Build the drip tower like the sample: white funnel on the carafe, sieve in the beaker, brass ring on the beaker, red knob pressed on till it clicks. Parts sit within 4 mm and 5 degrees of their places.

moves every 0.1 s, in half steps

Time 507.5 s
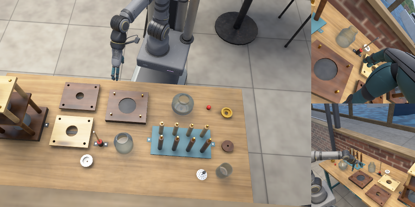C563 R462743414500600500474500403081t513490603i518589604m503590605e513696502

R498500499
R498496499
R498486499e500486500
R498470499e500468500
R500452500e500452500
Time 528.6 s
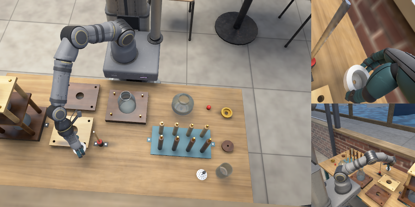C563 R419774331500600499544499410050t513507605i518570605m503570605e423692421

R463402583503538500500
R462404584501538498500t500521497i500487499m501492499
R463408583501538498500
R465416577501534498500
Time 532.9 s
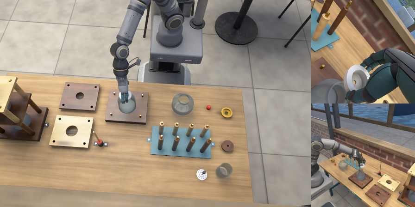C563 R470754388500600500500500400050t513507605i518570605m503570605e500670473

R492528544500520500500
hold
hold
hold
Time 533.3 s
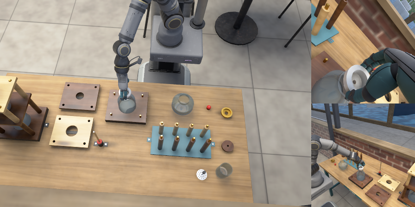C563 R470757392500600500494500400050t514507605i517570605m503570605e502668475

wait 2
R498504499
R500508497t500521497
R500512497
R501514498
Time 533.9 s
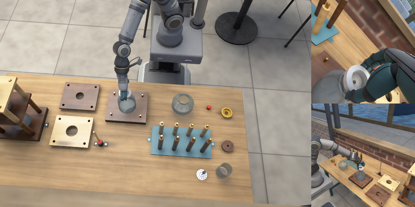C563 R470759392500600500494500400050t513507605i517570605m503570605e501669475

R500516500
R500516500
R500514500
R500514500
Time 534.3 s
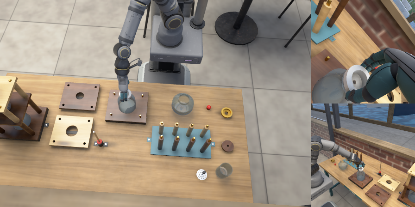C563 R470761392500600500494500400050t513507605i517570605m503570605e500669474

R500514500
R500516500
hold
Rt499521497i500486498
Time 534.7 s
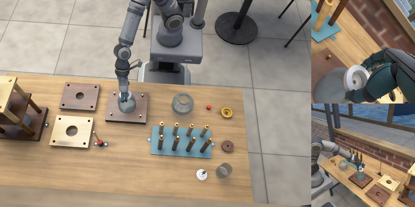C563 R470763392500600500494500400050t513507605i517570605m503570605e498670474

hold
hold
R498504499t500514499i500492500m501495500
Rt501503500i500498500m500499500
Rt501500500i500501500m500501500
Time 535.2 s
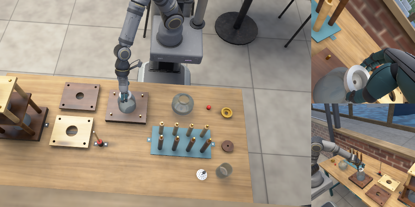C563 R470763392500600500494500400051t512506605i518570605m504571606e498670474

Rt501499500i499502500m500501500
Rt500499500i499502500m500502500
R501500498t500498500i499502500m500503500
R501488498t500494500i500507500m500507500
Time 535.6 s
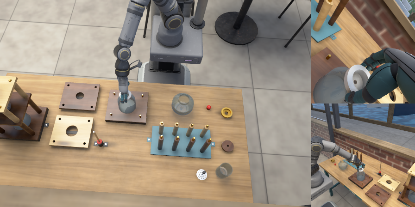C563 R470764392500600500494500400056t512504605i517573605m503573606e498670474

R501474498t500492500i500508500m500508500
R500460500t500495500
R500456500
R498466499
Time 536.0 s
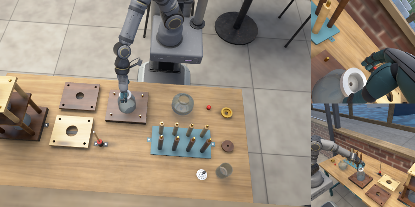C563 R470759392500600500494500400070t512498605i517580605m503580606e501669475

R498480499
hold
hold
hold
